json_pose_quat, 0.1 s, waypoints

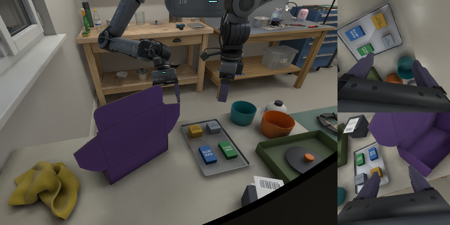R 455 -109 136, 71 21 -67, 17 -98 -12, 71. L 445 98 182, 0 0 -100, -97 22 0, 94. Camera 1052 -50 533, -79 -8 -60, -9 100 -1
{"right": {"position": [0.455, -0.109, 0.136], "rotation": [0.089, -0.912, -0.057, -0.396], "gripper": 0.071}, "left": {"position": [0.445, 0.098, 0.182], "rotation": [0.000, -0.623, 0.782, 0.000], "gripper": 0.094}}

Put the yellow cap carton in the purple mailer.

{"right": {"position": [0.455, -0.025, 0.095], "rotation": [0.077, -0.903, -0.138, -0.401]}, "left": {"rotation": [0.000, -0.623, 0.783, -0.001]}}
